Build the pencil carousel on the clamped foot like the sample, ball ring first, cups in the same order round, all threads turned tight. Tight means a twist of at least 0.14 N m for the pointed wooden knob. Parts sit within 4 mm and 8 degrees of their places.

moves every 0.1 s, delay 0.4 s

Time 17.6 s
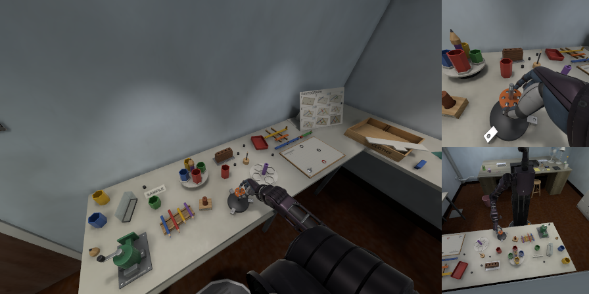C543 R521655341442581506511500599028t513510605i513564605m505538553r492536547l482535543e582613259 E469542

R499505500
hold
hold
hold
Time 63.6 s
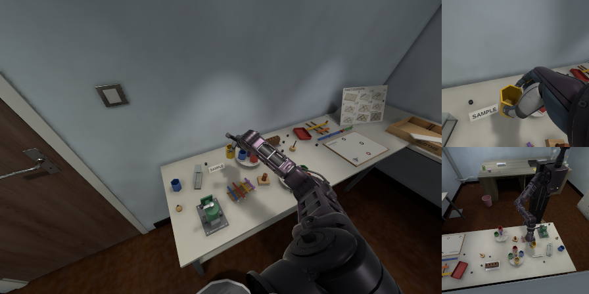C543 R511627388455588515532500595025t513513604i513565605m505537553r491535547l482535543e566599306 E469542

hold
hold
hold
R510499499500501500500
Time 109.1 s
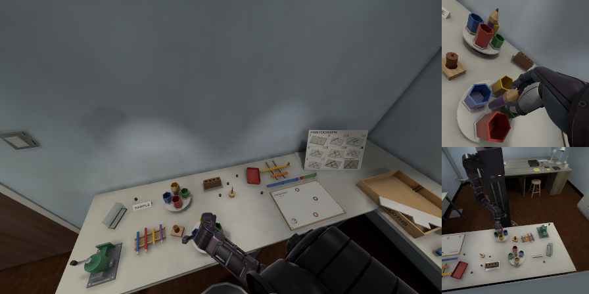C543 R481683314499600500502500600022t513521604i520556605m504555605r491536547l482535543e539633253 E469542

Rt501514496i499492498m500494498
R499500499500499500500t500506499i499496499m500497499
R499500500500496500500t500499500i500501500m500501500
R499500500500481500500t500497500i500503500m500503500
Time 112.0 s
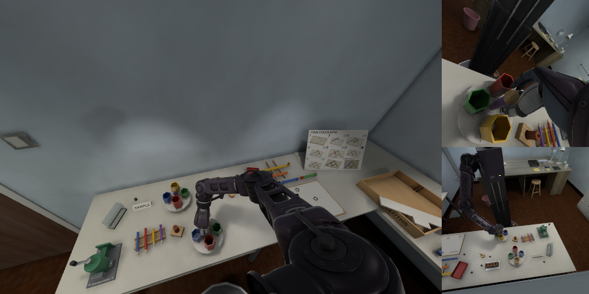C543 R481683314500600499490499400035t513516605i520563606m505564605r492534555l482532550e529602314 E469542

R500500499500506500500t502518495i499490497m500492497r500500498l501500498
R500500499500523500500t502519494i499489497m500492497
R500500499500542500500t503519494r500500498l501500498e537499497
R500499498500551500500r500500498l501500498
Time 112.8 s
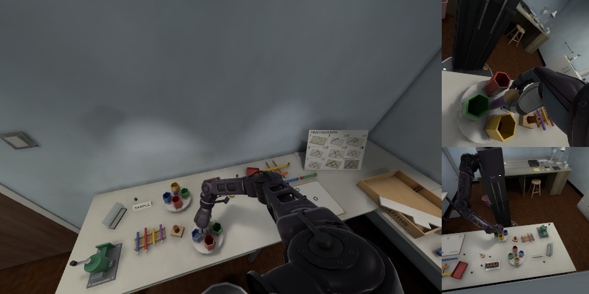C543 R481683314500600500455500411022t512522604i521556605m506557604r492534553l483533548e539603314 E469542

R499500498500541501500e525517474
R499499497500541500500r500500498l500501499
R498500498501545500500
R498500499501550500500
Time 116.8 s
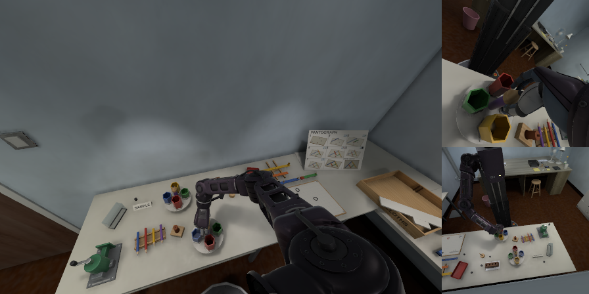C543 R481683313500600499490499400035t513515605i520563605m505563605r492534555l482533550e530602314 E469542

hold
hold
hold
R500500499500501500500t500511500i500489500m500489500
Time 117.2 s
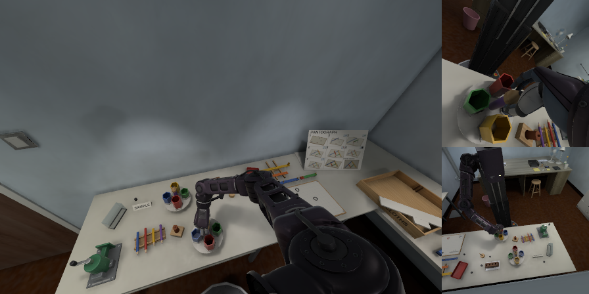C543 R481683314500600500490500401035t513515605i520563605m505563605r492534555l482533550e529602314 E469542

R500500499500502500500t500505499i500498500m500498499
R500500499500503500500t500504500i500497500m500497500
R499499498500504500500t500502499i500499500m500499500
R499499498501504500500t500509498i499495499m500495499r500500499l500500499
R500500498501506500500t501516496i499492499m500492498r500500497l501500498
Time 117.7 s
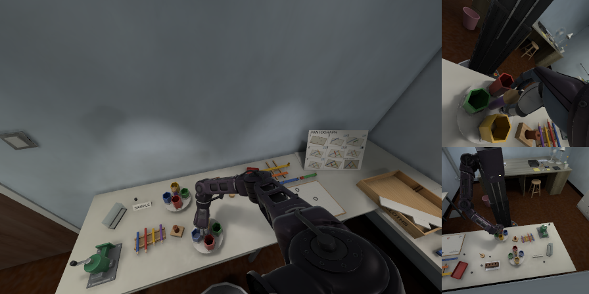C543 R481683314500600500489500401031t513517605i520561605m505561605r492534555l482533550e529602314 E469542

R500500499500523500500t502520495i499491498m500492497
R500499499500541500500l501500498e536499498
R500499498500551500500i499491498r500500498l501500498
R500500498500552500500i499491497m500492497r500500498
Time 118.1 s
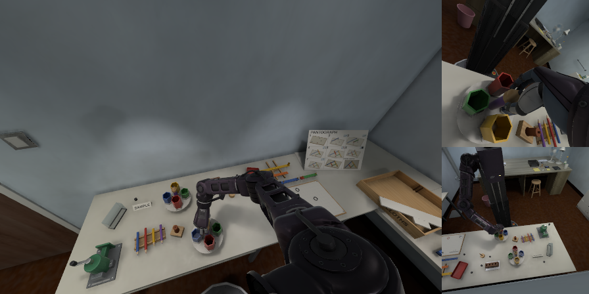C543 R481683313500600500484500401025t513520605i520557605m505557605r492534555l482533550e530602314 E469542

R500500498500549500500t503518494r500500498l500500498
R500500498501545500500t504518494r500500498l500500498
R500500498500542500500e525501489
R499499497500540501500r500500498l500501498e525516474
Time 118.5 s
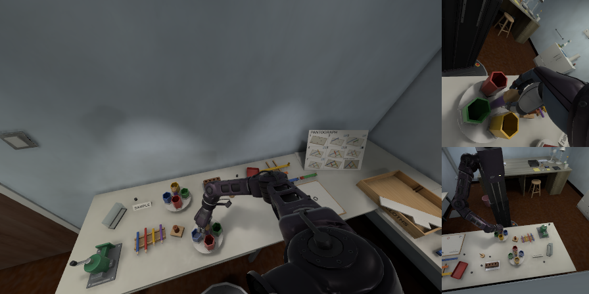C543 R481683314501600500439500420022t512522605i520556605m505556605r492534552l483533547e542602313 E469542

R498499497500540501500
R498499497500545500500
R497499497501550500500t505519495m500493498r500501499l500501499e508543437
R498499498501553500500
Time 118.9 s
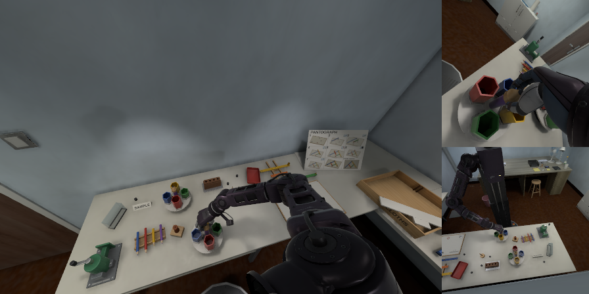C543 R481683314501600500405501469022t511522604i521556605m505556605r492534550l482533545e555602310 E469542

R499499499501554500500
R499500499501554499500t507519494r500501499l500501499
R498500499501554499500
R498500499501554499500e449520449
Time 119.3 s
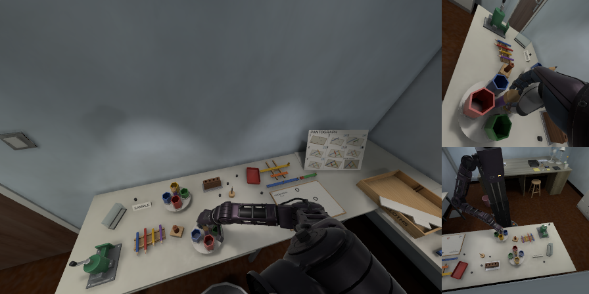C543 R480683313500600499404501529022t511521604i520556605m505556605r492534549l482534544e562615290 E469542

R498500499501552499500
R498499499501535499500i498491498r499501500
hold
R498500500500503499500
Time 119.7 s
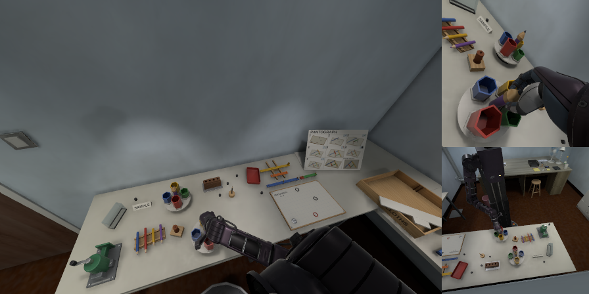C543 R481683314499600499452501587022t512522604i521556605m505556605r492535548l482535543e551629264 E469542

hold
hold
R497499500500498500500t503515496i499492498m500494498
R498499500500494500500t501506499i500497499m500498499
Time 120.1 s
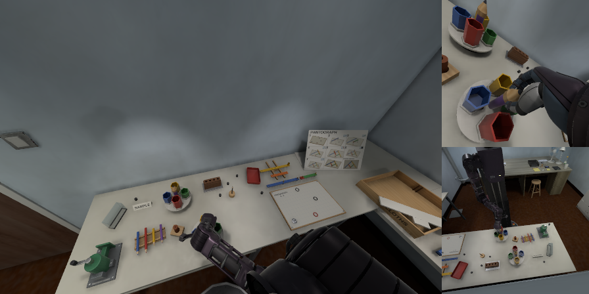C543 R481683314500600500509500600022t513522604i520557605m505556605r491536547l482535542e537633253 E469542

R498500500500476500500t500499500i500501500m500501500
R497500500500457500500t500497500i500503500m500503500e545491531
R498500499500448500500t500496500i500505500m500505500
R499500499499447500500t499494500i500506500m500506500r500499503l500499501
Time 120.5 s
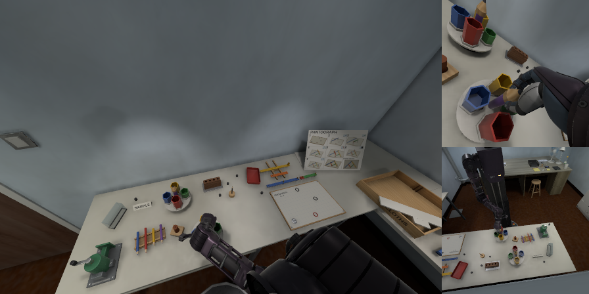C543 R481683314500600500509500600022t514522604i520557605m505555605r491536547l482535542e536633253 E469542

R498500499499446500500t499496500i500504500m500505500l501498505
R499500499499446500500t499498500m500503500r501498504l500499503
R500500499499447500500t499500500r500499504l501499505
R501500500499448500500r500499504
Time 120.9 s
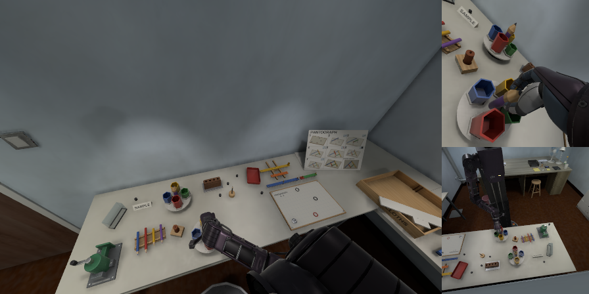C543 R481683314500600500459500591028t514519605i520560605m505559605r491536547l482535542e551629264 E469542

R501500501499453500500r500500504l500499503
R502500503500458500500r500500502
R501500503500458500500r500500501l500500501
R499499501500454500500
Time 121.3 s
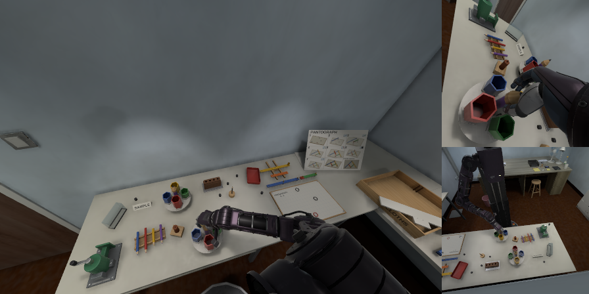C543 R480683313500600500411500545036t513515605i520564605m505564605r492534551l482534546e562616289 E469542

R498498498499451500500
R498498498499449501500
R498499499499447501500
R498500499500446500500
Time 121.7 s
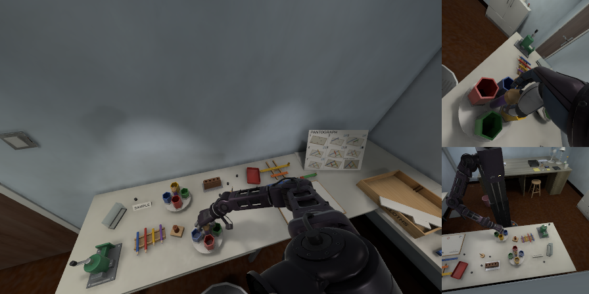C543 R481684314501600500404501473036t513515605i520564605m505564605r492534555l482533549e555603309 E469542

R499500499500451499500e454495508
R499499499500470499500
R500499500501489499500
hold
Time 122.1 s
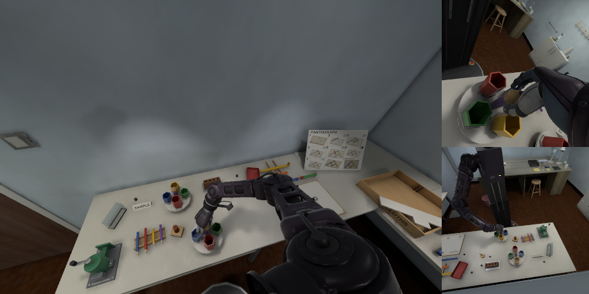C543 R481683314499600500447499415036t513515605i520564605m505564605r492534555l482533550e541604312 E469542

hold
R499500499500500500500
Rt500502500i500499500m500499500
R499499498500501500500t500511500i500489500m500489500
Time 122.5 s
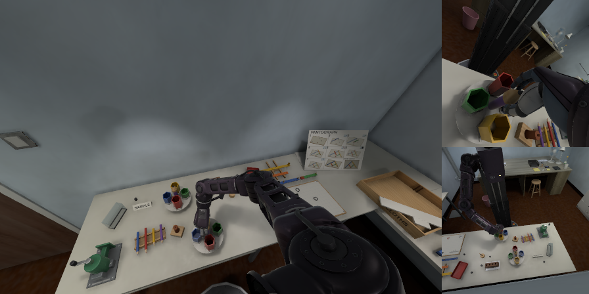C543 R481683313500600499490499401036t513515605i520564605m505564605r492534555l482533550e530602314 E469542

R500499498500502500500t500506499i499497499m500498499
R500500499500503500500t500505500i500495500m500496500
R500500499500503500500t500502500m500499500
R499499498500503500500t501509498i500494499m500495499r500500499
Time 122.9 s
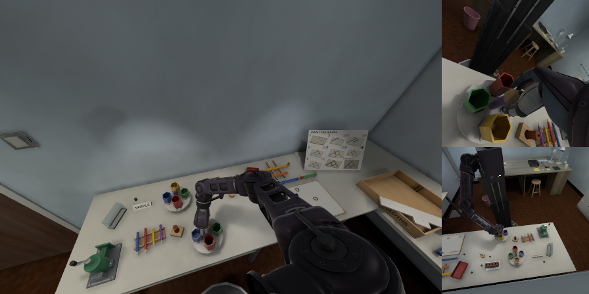C543 R481683314500600500490500400036t513515605i520563605m505564605r492534555l482533550e529602314 E469542

R499499498500504500500t502516496i499492498m500492498r500500498l500500498
R500500499500516499500t502520494i498491497m500492497l501500498
R500500499500535499500r500500497
R500500498501548500500i498491498m499492497l501500498e542499496
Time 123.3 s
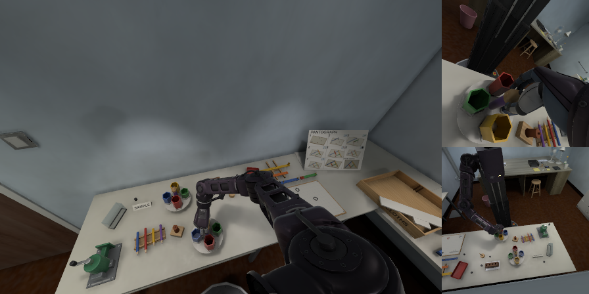C543 R481683314500600500487500401026t512520605i520558606m505558605r492534555l482533550e530602314 E469542

R500500498501552500500i499491498r500500498
R499499499500550500500t502517495i499492498m500493498r500500498l500500498
R499500499500546500500t503519495i499491498m500492498r500500498l500500498
R499500499500543500500m500492497r500500498
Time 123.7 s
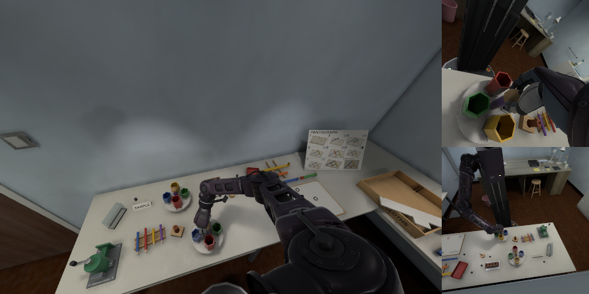C543 R481683314501600500461500408022t512521604i520556605m505556605r492534553l482533548e537603313 E469542

R499500498500541501500t503513496i499494498m500494498r500500498l500501498e525510481
R498500498500541501500t503514496r500501498
R498500498500543500500t504518495i499493498m500493498
R498500498500548500500t504520494i499492498m500492497l500501499e512540441
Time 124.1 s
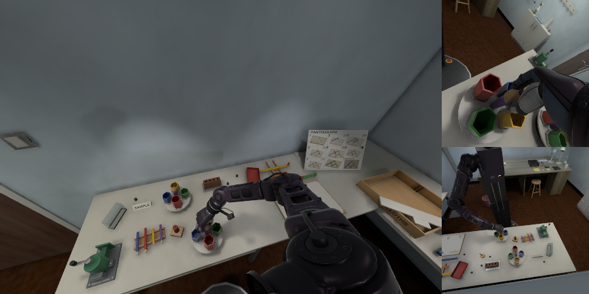C543 R481683314501600500410501455022t511521604i520556605m505556605r492533550l482533546e551602311 E469542

R498500499500553500500r500501499
R499500500501555499500i499494498
R500500500501554499500
R500500500500554499500e463530440
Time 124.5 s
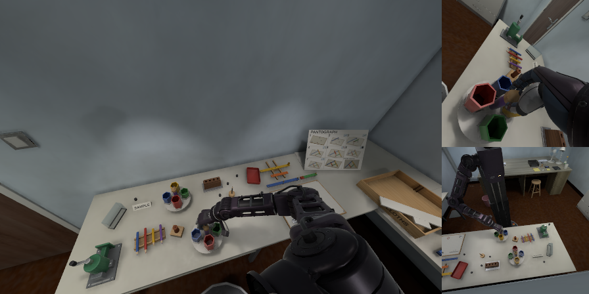C543 R480683313500600499401500513022t511521604i520555605m505556605r492534548l482534544e561609300 E469542

R500500500500554499500t505519494i498493498r499501499
R500500500500555499500e446517456
R500500499500543499500
R499500499500522499500
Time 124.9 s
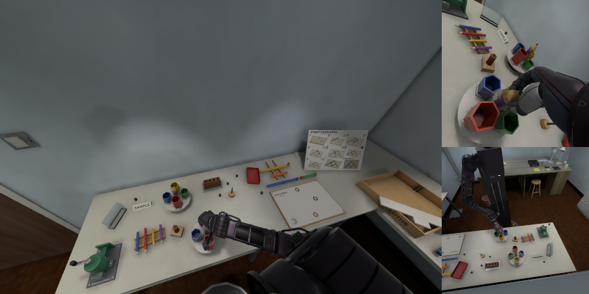C543 R480683314499600500437500578022t511521604i520555605m506556605r492535547l482535543e557626272 E469542

hold
Rt502516496i499493498m499493498
Rt501513497i499494499m499494498
hold
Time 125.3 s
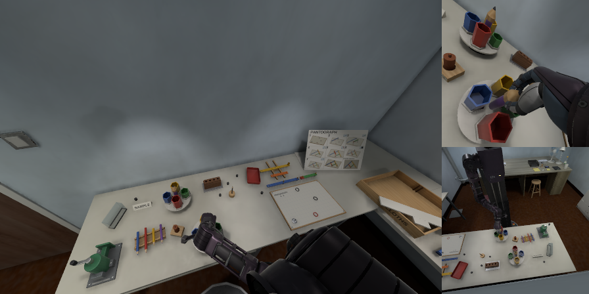C543 R481683314499600500504500600022t513522604i520555605m506556605r491536547l482535543e539633255 E469542

Rt501510498i499496499m500496499
R500500499499498499500t500504499i500498499m500498499
R500500499500494499500t500499500i500501500m500501500
R499500499500477500500t500497500i500503500m500503500
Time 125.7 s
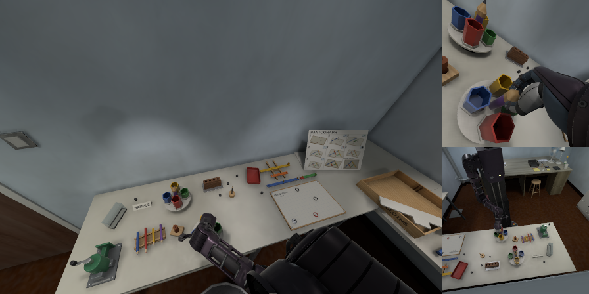C543 R481683314499600500510500600022t514521604i520556605m505556605r491536547l482535543e536633253 E469542

R499500499500458500500t500495500i500505500m500505500
R500500499500448500500t499494500i500506500m500506500r500500503l500500501e553483545
R500500500499446501500t499496500r500499503l500498505
R499500500499445500500t499499500m500502500r500498506l500499503
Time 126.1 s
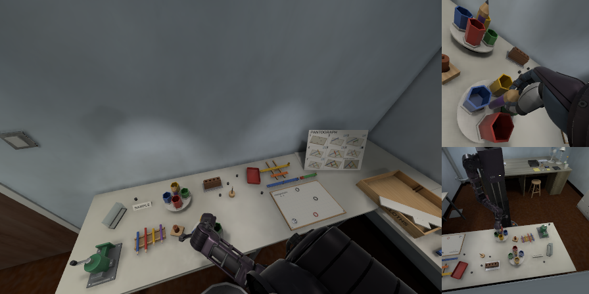C543 R481683314500600500507500600023t513521605i520556605m505557605r491536547l482535543e537633254 E469542

R498500499499446500500r500500504
R499500499499447500500r500500503l501499502
R500500500499449501500r500500502l501499503
R502499501499453501500r500500502
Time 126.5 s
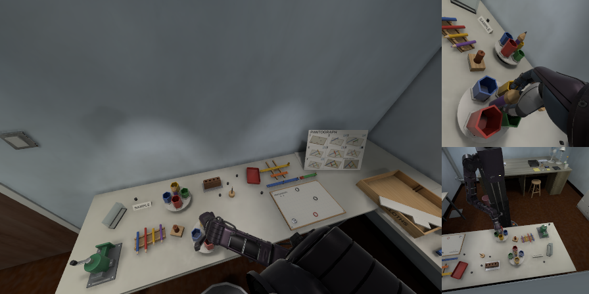C543 R480683314500600500442500582036t513515605i520562605m505563605r491535549l482534544e555627270 E469542

R502499502499458500500
R502499503500459499500r500500501l500500501
R499499501500456500500
R498498499499452501500
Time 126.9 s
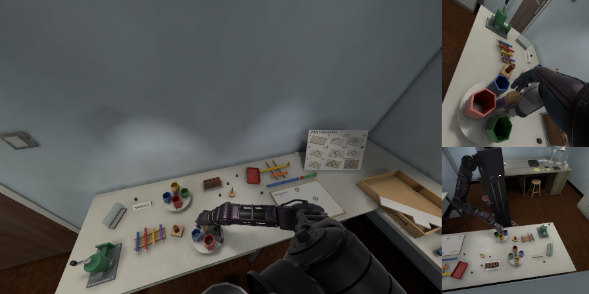C543 R480684313500600500402500518036t512515605i520563605m505564605r491534553l482533548e561611297 E469542

R498498498499449501500
R498499499500447500500
R499500499500446500500
R499499499500449500500e453497507
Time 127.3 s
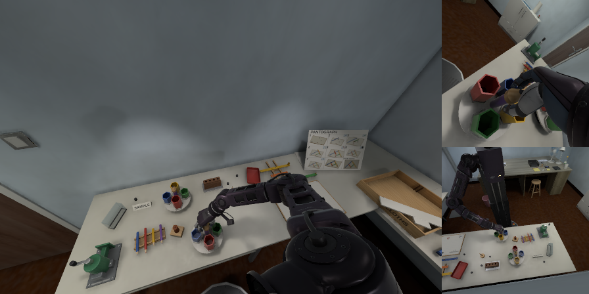C543 R481684314501600501409501458036t512515605i520563605m505564605r491534555l482533550e552601311 E469542

R499499500500467499500
hold
hold
hold
